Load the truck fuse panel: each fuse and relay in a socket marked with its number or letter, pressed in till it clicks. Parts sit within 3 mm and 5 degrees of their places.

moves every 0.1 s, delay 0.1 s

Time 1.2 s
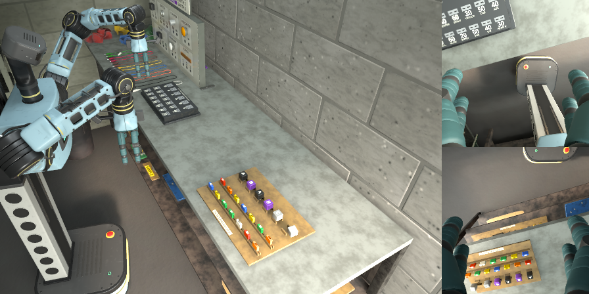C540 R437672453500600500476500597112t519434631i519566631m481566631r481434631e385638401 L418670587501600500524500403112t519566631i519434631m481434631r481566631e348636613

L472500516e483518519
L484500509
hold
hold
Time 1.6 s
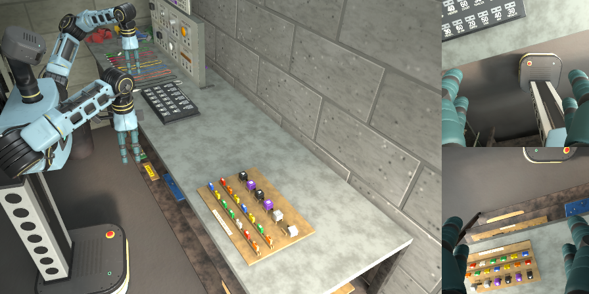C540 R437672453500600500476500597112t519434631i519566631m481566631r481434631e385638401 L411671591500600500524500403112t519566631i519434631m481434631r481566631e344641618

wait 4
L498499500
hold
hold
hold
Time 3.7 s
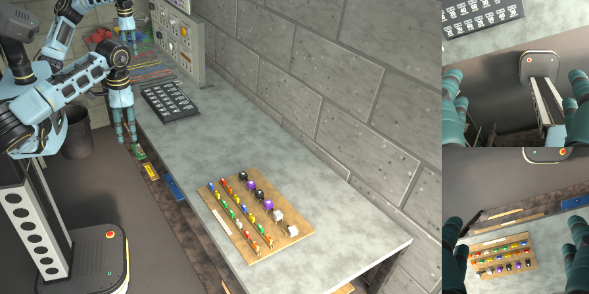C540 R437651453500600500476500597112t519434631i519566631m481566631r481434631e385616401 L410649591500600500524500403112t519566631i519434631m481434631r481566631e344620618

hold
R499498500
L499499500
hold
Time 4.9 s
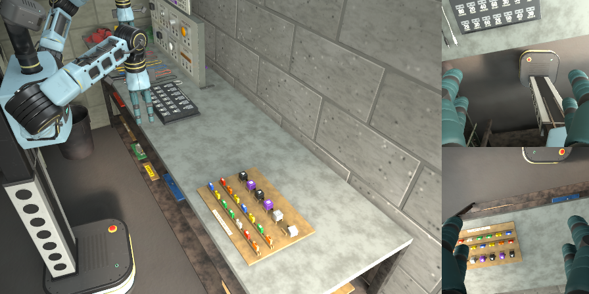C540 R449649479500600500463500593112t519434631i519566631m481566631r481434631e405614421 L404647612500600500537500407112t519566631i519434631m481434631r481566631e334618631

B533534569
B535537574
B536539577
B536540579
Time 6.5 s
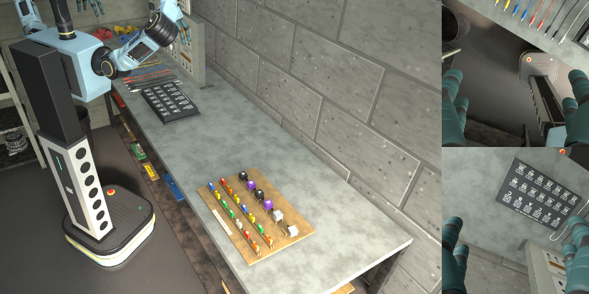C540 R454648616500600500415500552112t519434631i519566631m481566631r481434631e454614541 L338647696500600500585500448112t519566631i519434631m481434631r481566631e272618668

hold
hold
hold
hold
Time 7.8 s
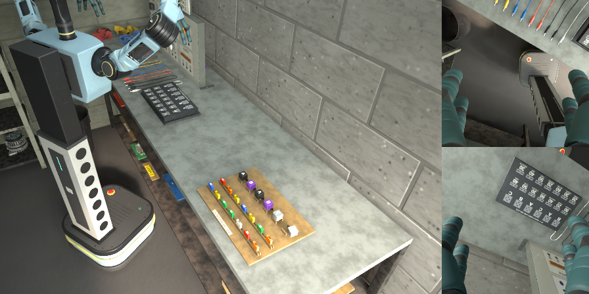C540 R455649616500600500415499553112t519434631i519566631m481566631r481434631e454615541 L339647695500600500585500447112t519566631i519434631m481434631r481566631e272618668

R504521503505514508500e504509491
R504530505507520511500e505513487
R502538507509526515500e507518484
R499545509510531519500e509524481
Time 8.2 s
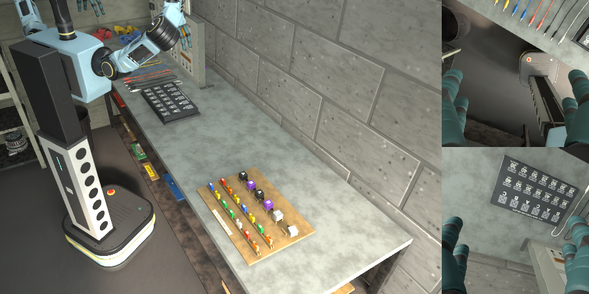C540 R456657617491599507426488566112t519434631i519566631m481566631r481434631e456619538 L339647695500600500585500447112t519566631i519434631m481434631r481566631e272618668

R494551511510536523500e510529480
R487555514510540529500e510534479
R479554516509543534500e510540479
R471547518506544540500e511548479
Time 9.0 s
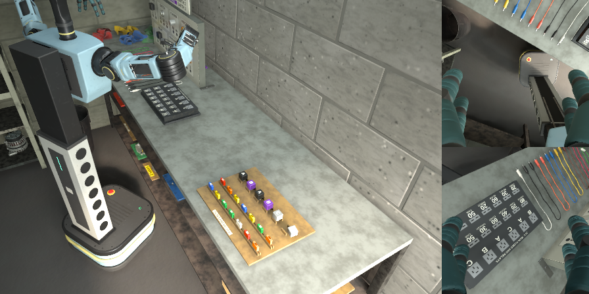C540 R442683628447571547525460588112t519434631i519566631m481566631r481434631e463647526 L339647695500600500585500447112t519566631i519434631m481434631r481566631e272617668

R464472503493496523500e513546521 Le501500500
R462469501491490518500e515540530
R459469499490485512500e516530541
R457471498487483507500e516518550
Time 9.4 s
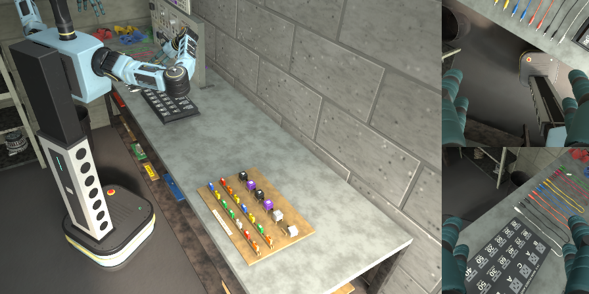C540 R430674629428557539532477592112t519434631i519566631m481566631r481434631e467661534 L339647695500600500585500447112t519566631i519434631m481434631r481566631e272617668

R457477499483484500500e515508556
R459489505475489493500e512499569
R464506517467499484500e508490577
R470523529462512476500e501484581
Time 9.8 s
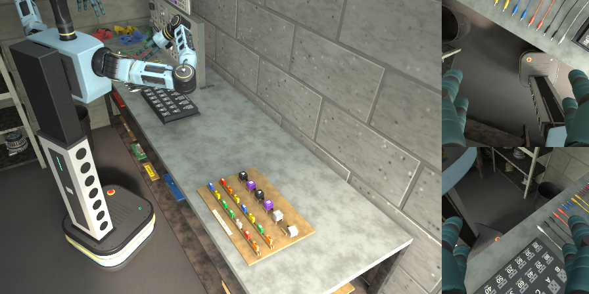C540 R416668629424564513516499599112t519434631i519566631m481566631r481434631e471662556 L339647695500600500585500447112t519566631i519434631m481434631r481566631e272617668

R477535538464522469500
R483538540470529466500
R488537538478532465500
R492532535485532466500
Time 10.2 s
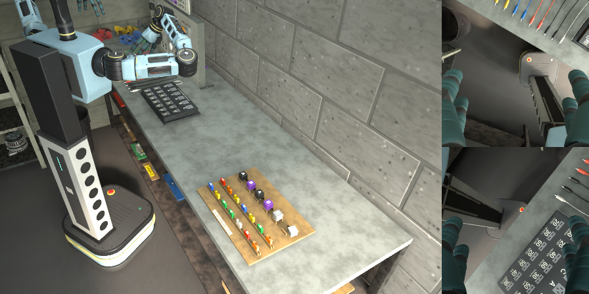C540 R409680641451587496543528586112t519434631i519566631m481566631r481434631e468656581 L339647696500600500585500447112t519566631i519434631m481434631r481566631e272618668

R496527531492531469500
R498522527497527472500
R500517522500523476500
R501512517502518481500
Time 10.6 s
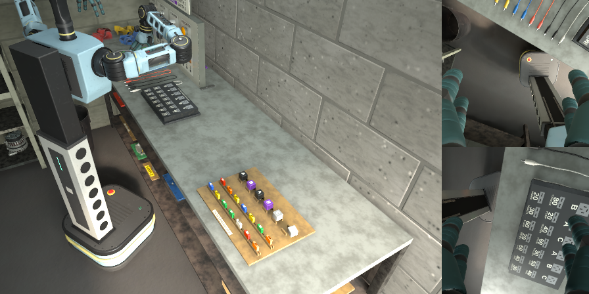C540 R408689651484599496577515563112t519434631i519566631m481566631r481434631e461650595 L338647695500600500585500447112t519566631i519434631m481434631r481566631e272618668

R501507512503513487500
R500504507503508492500
hold
hold
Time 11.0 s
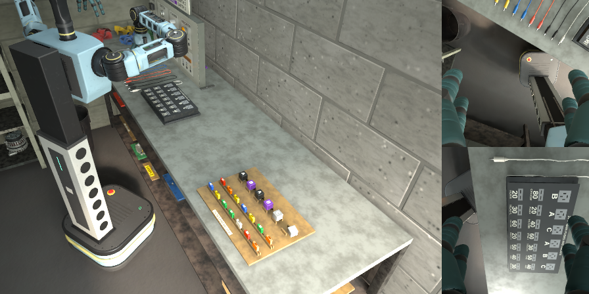C540 R408692656499600500586501551112t519434631i519566631m481566631r481434631e458648599 L338647696500600500585500447112t519566631i519434631m481434631r481566631e272618668

hold
R501499499500500500500
hold
R502499500
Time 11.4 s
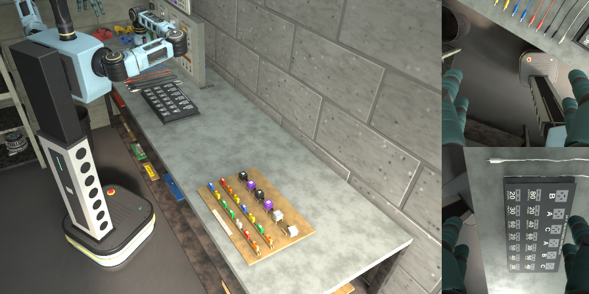C540 R408692656500600500587500550112t519434631i519566631m481566631r481434631e458648599 L338647696500600500585500447112t519566631i519434631m481434631r481566631e272618668

R508500503
R516499507
R525499511
R530499514
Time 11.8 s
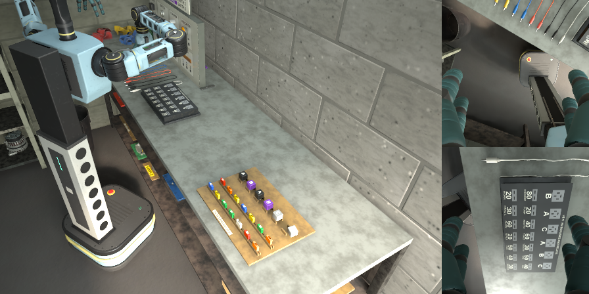C540 R412692658500600500587500550112t519434631i519566631m481566631r481434631e458649598 L338647696500600500585500447112t519566631i519434631m481434631r481566631e272618668

R530500514500501500500
R526500512
R519500509
R513499506
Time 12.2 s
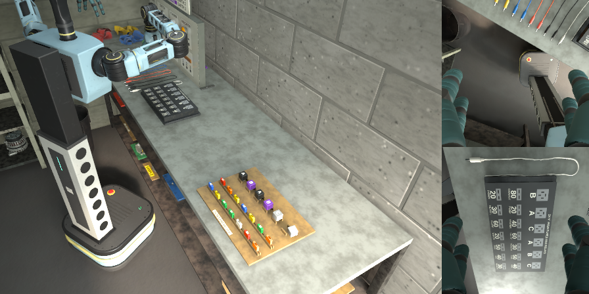C540 R422692663500600499587501549112t519434631i519566631m481566631r481434631e459649597 L339647696500600500585500447112t519566631i519434631m481434631r481566631e272618668

hold
R503499500
hold
hold
hold
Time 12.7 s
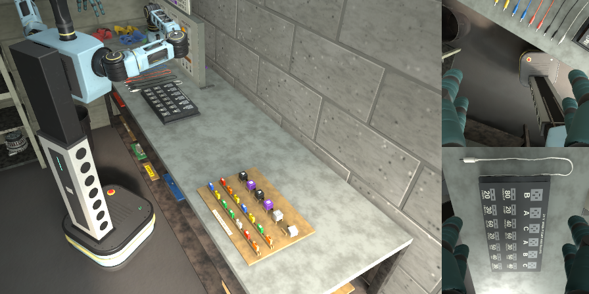C540 R423692664500600500587500549112t519434631i519566631m481566631r481434631e459649597 L338647696500600500585500447112t519566631i519434631m481434631r481566631e272618668

hold
hold
R500499498
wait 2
R501500496
R505500490e505496492
R511500481e511497482
R518499469e517501471
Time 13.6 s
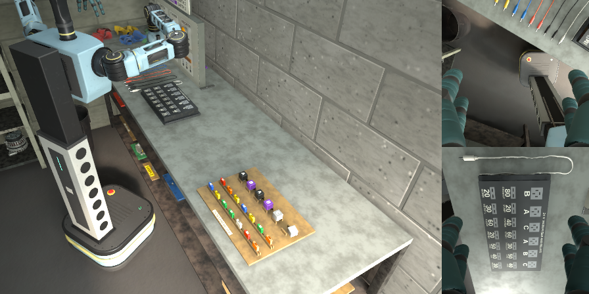C540 R425692662500600500587500549112t519434631i519566631m481566631r481434631e461649595 L338647696500600500585500447112t519566631i519434631m481434631r481566631e272618668

R525500459e520504462
R531500449e522505450
R535500443
R537500439
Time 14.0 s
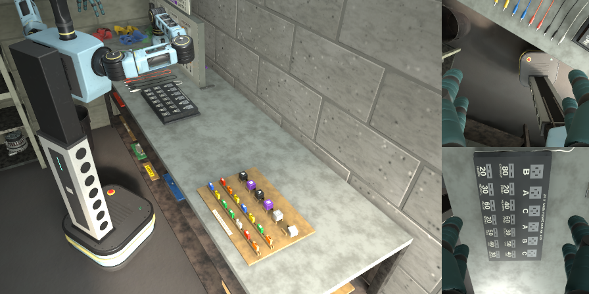C540 R434692647500600501587500549112t519434631i519566631m481566631r481434631e468650579 L339647696500600500585500447112t519566631i519434631m481434631r481566631e272618668

R537500437
R537500436
R536500436
R536501436
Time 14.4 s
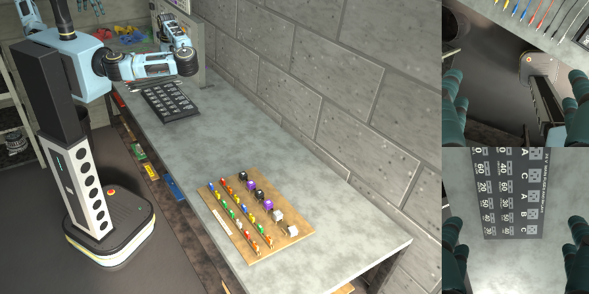C540 R447692626500600501587500549112t519434631i519566631m481566631r481434631e471653555 L339647695500600500585500448112t519566631i519434631m481434631r481566631e272618668

R536501436
R536501436
R536501435
R535500435
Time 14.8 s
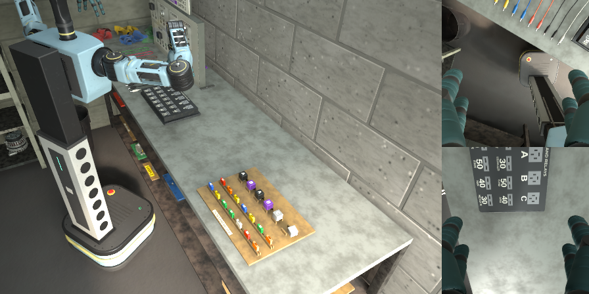C540 R459693605500600501587500549112t519434631i519566631m481566631r481434631e466655531 L339647695500600500585500448112t519566631i519434631m481434631r481566631e272618668

R535500435
R534500435e464507449
R534501435e463509456 Le501501501
R534501435
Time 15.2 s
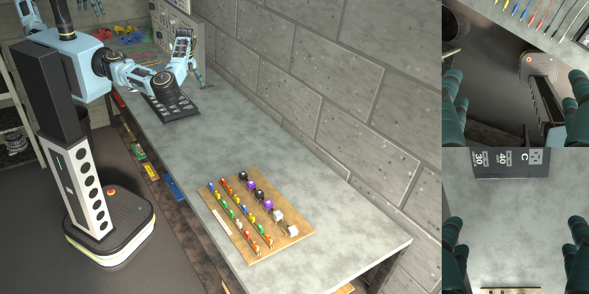C540 R471693584500600501587500549112t519434631i519566631m481566631r481434631e454657512 L339647695500600500585500447112t519566631i519434631m481434631r481566631e272618668

R534501435499499500500e463500465
R533501435e462490471
R533500434e465485476
R533500433e469482481
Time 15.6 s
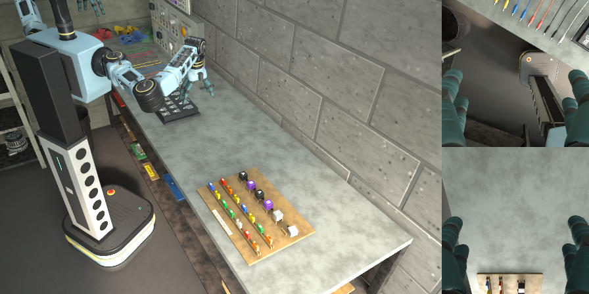C540 R483694563499600501586501550112t519434631i519566631m481566631r481434631e441656501 L339647695500600500585500447112t519566631i519434631m481434631r481566631e272618668

R533500433e473486485
R532499434
R532500434
R532500433
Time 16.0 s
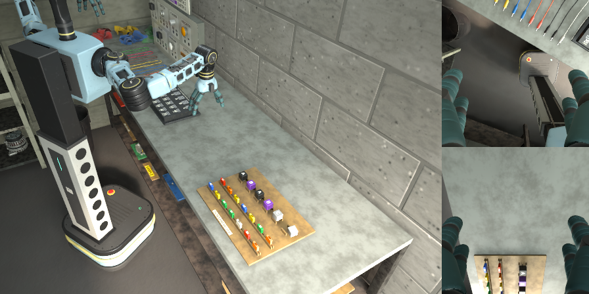C540 R494694542499600501586500550112t519434631i519566631m481566631r481434631e434652497 L339647695500600500585500447112t519566631i519434631m481434631r481566631e272618668

R531501433
R531500433
R530500433
R530500433
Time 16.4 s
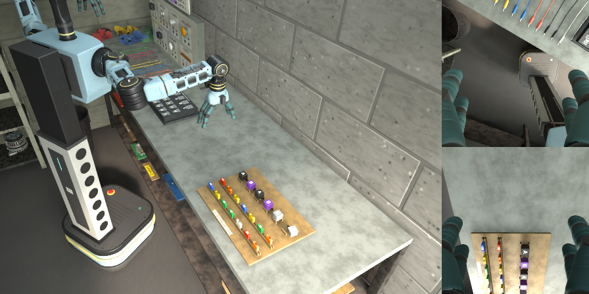C540 R505694520499600501586501550112t519434631i519566631m481566631r481434631e434651497 L339647695500600500585500447112t519566631i519434631m481434631r481566631e272618668

R529501435
R527501439
R524502446
R519504455
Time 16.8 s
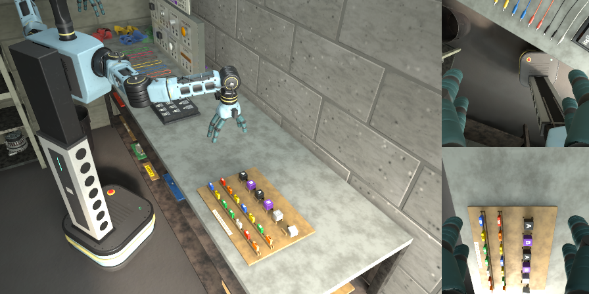C540 R515695499499600501586500550112t519434631i519566631m481566631r481434631e440650501 L339647695500600500585500447112t519566631i519434631m481434631r481566631e272618668

R515506464
R509508475
R505508484
R502505492
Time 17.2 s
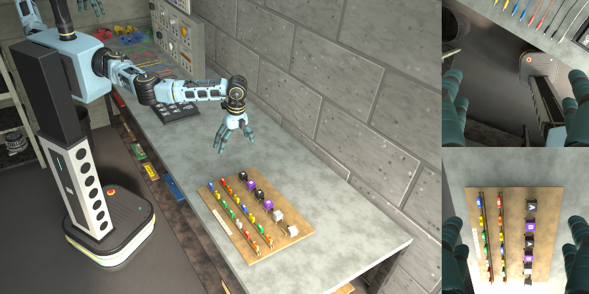C540 R519697490499600501586500550112t519434631i519566631m481566631r481434631e445651505 L339647695500600500585500447112t519566631i519434631m481434631r481566631e272618668

hold
hold
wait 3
R498500500
hold
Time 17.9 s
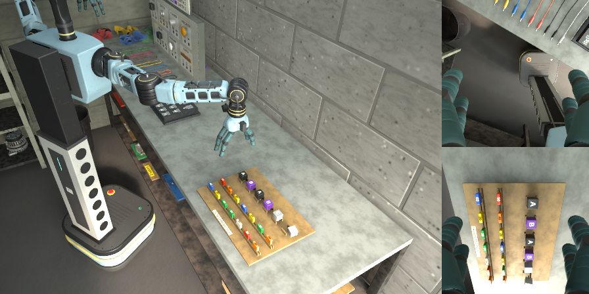C540 R520698489500600500586500550112t519434631i519566631m481566631r481434631e446651505 L339647695500600500585500447112t519566631i519434631m481434631r481566631e272618668

hold
hold
R495499495t500506500i500494500m500494500r500506500
R492498489499500499500t500512500i500488500m500488500r500512500
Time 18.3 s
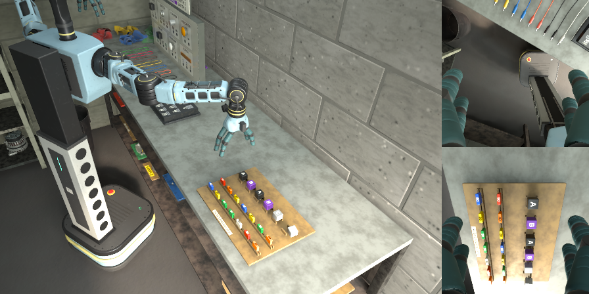C540 R520698489500600500586500550112t519434631i519566631m481566631r481434631e445651505 L339647695500600500585500447112t519566631i519434631m481434631r481566631e272618668

R487498479496500497500t500512500i500488500
R483498471493500496500t500511500i500489500m500489500r500511500
R477500462489500494500t500511500i500489500m500489500r500511500
R474505456486500492500t500511500i500489500m500489500r500511500
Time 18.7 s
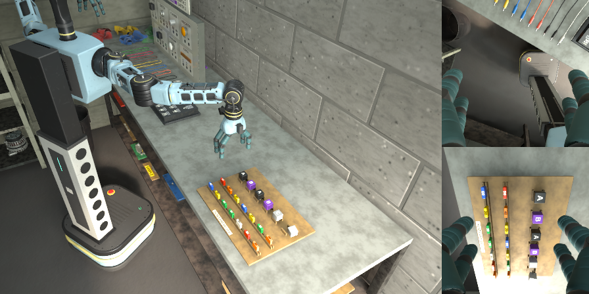C540 R516698482503600495587500550087t519449631i519552632m481552631r481448631e438650500 L339647695500600500585500447112t519566631i519434631m481434631r481566631e272618668

R474519458484500491500t500511500i500489500m500489500r500511500e458509478
R478535464483500490500t500511500i500490500m500489500r500511500e457512482
R484546476484500491500t500511500i500489500m500489500r500511500e465514487
R489548486486500492500t500511500i500489500m500489500r500511500e473514491
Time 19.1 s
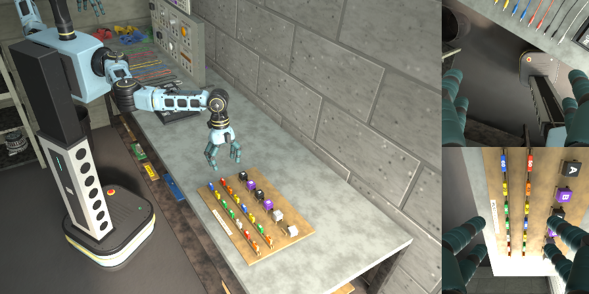C540 R509705467513596476587500550060t519463631i519540632m481540632r481460632e425653493 L339647695500600500585500448112t519566631i519434631m481434631r481566631e272618668

R493542495488500493500t500505500i500490500m500490500r500510500e482512494
R495536499490500494500t500504499i500495499m500495499r500505499e488509496
R497528501493500495500t500504499i500496499m500496499r500504499
R498520501496500497500t500510498i500488497m500488497r500512497
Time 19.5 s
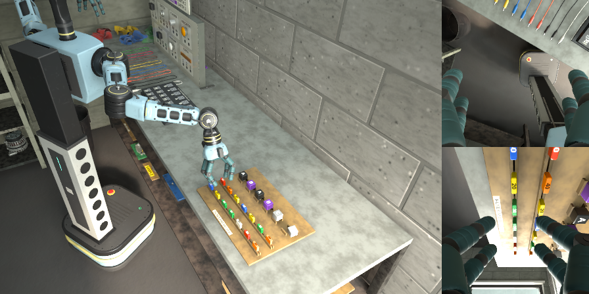C540 R507720465521591463587500550042t519471631i519530631m481530631r481470631e420657492 L339647695500600500585500447112t519566631i519434631m481434631r481566631e272618668

R498512501t500503499i500495499m500495499r500505499
Rt500497501i500501501m500501501r500499501
hold
Ri500504501m500504501r500496501
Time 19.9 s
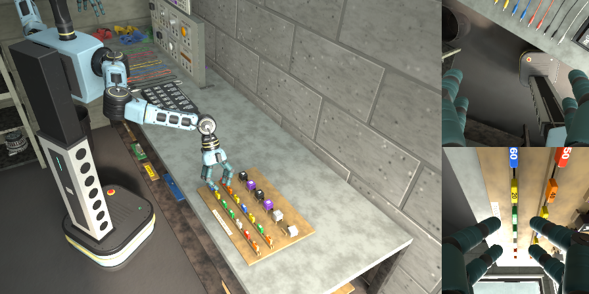C540 R507724465522589461587500550035t519474631i519525631m481525631r481475631e420658492 L339647695500600500585500447112t519566631i519434631m481434631r481566631e272618668

Rt500499500
hold
R499503500t500505500i500495500m500495500r500505500
R499509500
R499516499t500505500i500495500m500495500r500505500
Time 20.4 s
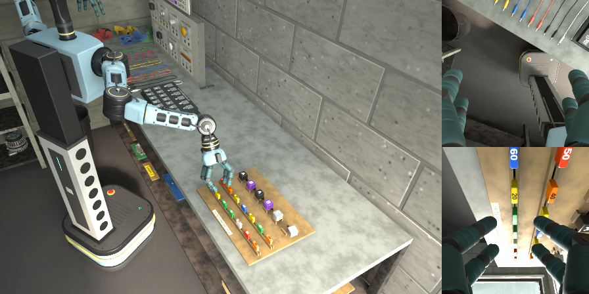C540 R506725465522589461587500550035t519475631i519526631m481526631r481474631e420658492 L339647695500600500585500447112t519566631i519434631m481434631r481566631e272618668

R499519499t500505500i500495500m500495500r500505500
R499520499t500505500i500495500m500495500r500505500
R498520499499501499500t500505500i500495500m500495500r500505500
R498518500t500505500i500495500m500495500r500505500
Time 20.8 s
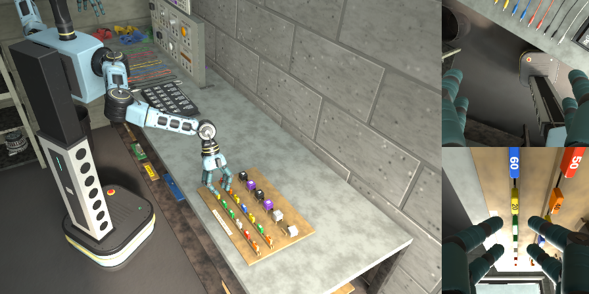C540 R506731464522589461587500550023t519481631i519520631m481520631r481480631e421660492 L339647695500600500585500447112t519566631i519434631m481434631r481566631e272618668

R499515501t500505500i500495500m500495500r500505500
R499510501500500500500t500505500i500495500m500495500r500505500
Rt500505500i500495500m500495500r500505500
Rt500505500i500495500m500495500r500505500
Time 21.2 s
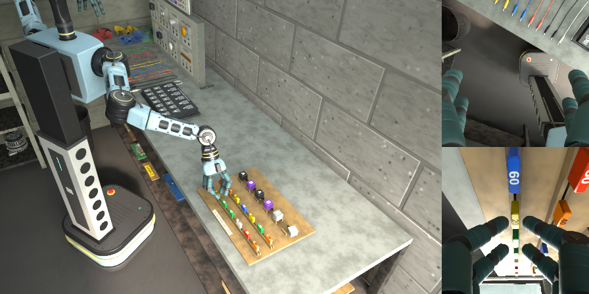C540 R506736465522589460587500549011t519487631i519514631m481514631r481486631e422662493 L339647695500600500585500447112t519566631i519434631m481434631r481566631e272618668

Rt500505500i500495500m500495500r500505500
Ri500497500m500495500r500505500
Rt500500499i500500499m500495500r500505500
Ri500500499m500495500r500505500
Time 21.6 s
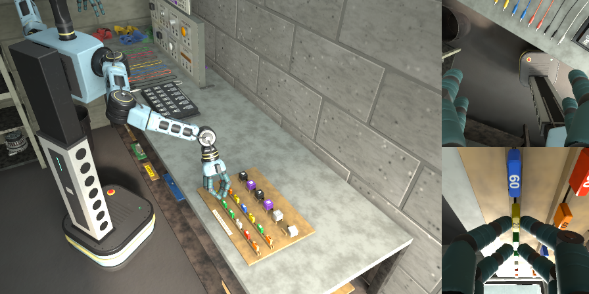C540 R506736465522589460587500549006t519490632i519512632m481509631r481491631e422662493 L339647695500600500585500447112t519566631i519434631m481434631r481566631e272618668

Rt500514493i500480490m500483491r500517491
R499497499t500525486i500464477m500468477r500532477
R499492500t500532479i500455463m500460462r500540462
R499484500m500461463r500539463
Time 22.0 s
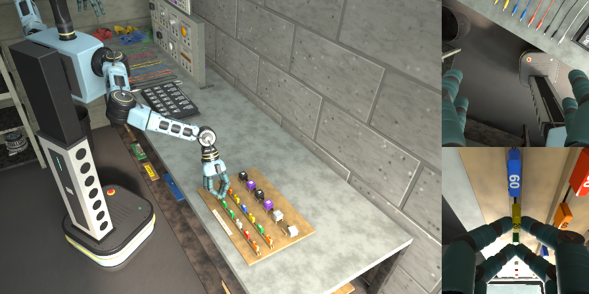C540 R506736465522589460587500549002t519492630i519511631m481505630r481495630e422662492 L339647695500600500585500447112t519566631i519434631m481434631r481566631e272618668

R499477500m500461464r500539464
R499474500
R499475500
R499481500
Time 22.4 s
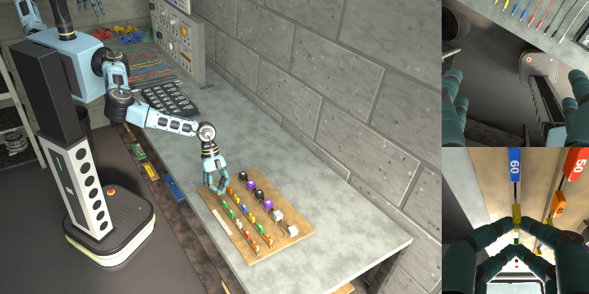C540 R506729465523589460587500549001t519493630i519510631m481504630r481496630e420658492 L339647695500600500585500447112t519566631i519434631m481434631r481566631e272618668

R499489500
hold
hold
hold
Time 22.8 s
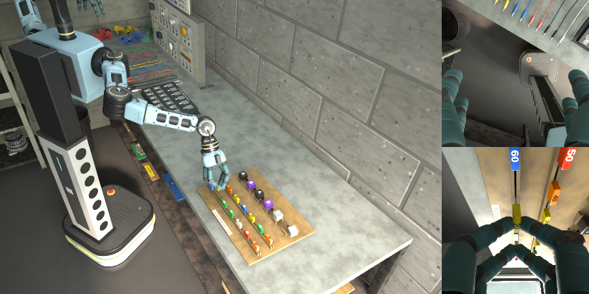C540 R506725465522589460587500549001t519493630i519510631m481504630r481496630e420657492 L339647695500600500585500447112t519566631i519434631m481434631r481566631e272618668

R499492506
R499486514
R499484529e495496499
R498487543
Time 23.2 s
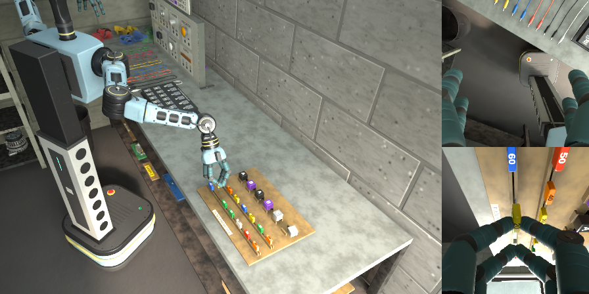C540 R506722469522589460587500549001t519493630i519510631m481504630r481496630e419656492 L339647695500600500585500447112t519566631i519434631m481434631r481566631e272618668

R497491556
R495494565
R494497570
R492499572501499500500
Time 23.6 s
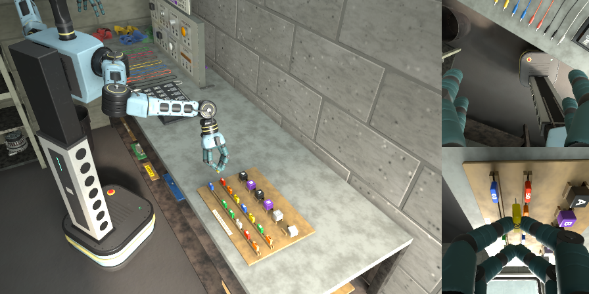C540 R505720489523589460587500549001t519493630i519510631m481504630r481496630e420654492 L339647695500600500585500447112t519566631i519434631m481434631r481566631e272618668

R490500572e515502504
R488500572e518504505
R487500572501500500500e524505508
R485500571e526504509
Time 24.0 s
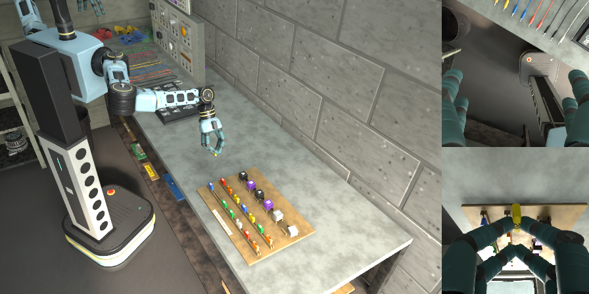C540 R501720513523589460587499550001t519493630i519510631m481504630r481496630e426655494 L339647695500600500585500447112t519566631i519434631m481434631r481566631e272617668

R484500571
R482499571501500500500
R480499570
R477500569
